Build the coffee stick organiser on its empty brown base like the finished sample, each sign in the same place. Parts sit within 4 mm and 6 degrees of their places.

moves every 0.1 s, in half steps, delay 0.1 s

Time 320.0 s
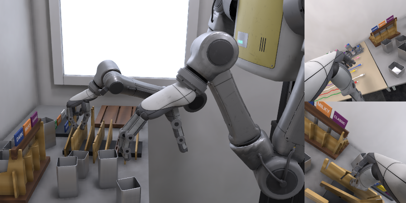C518 R436613520498600500400498498003t517539635i526558636m507558636r489544571e542588547 L506573400500600500597500525104t509510633i525388635m506387635r489387631e579592415

R502478500t502516495i498491497m499494497r500500497
R502458498t502515495i498490496r500500497
R502440498t501515495r500500497
R502418502t502515495r500500497
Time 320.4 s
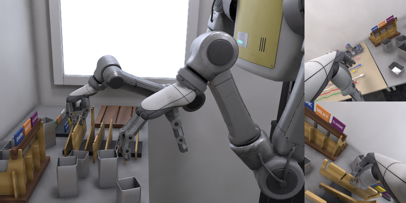C518 R436607520498600500400498498001t517541634i526557636m506559635r489544567e540588547 L506573400500600500597500525104t509510633i525388635m506387635r489387631e579592415

R502402504500500498500t502515495r500500497
R506398520t501515495r500501497
R508404542t501515495r500501497
R512420566t501515495
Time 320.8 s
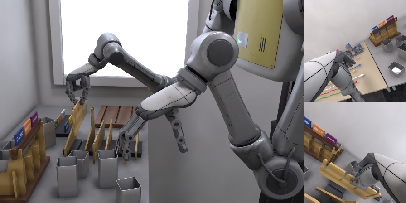C518 R436587523498600500400498498001t517541635i526557636m506559635r489544563e532585548 L506573400500600500597500525104t509510633i525388635m506387635r489387631e579592415

R516438584t501515495r500501498
R518456596t501515495
R518468602t501515495r500501499
R518478604t501515495r499501499
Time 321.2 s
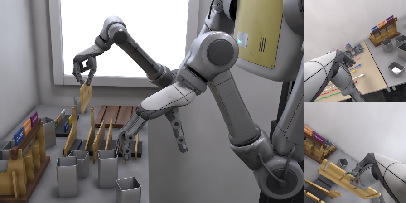C518 R439575542499600500400499498001t517541635i526557636m506559635r489545561e530581558 L506573401500600500597500525104t509510633i525388635m506387635r489387631e579592415

R520484602t501515495
R520490602t501515495
R520496604502498498500t501515495
R520502604504498502500t501515495
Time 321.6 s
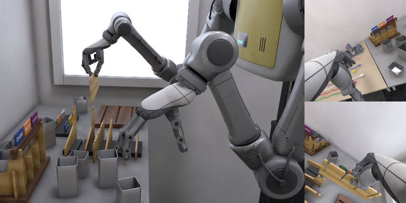C518 R442573565499600499400499498001t517541635i526557636m506559635r488546560e535577571 L506573401500600500597500525104t509510633i525388635m506387635r489387631e579592415

R520506602506500508500t501515495
R522514600512500514500t501515495
R522524596516498520500t501515495m500494497
R522542588516498520500t501515495
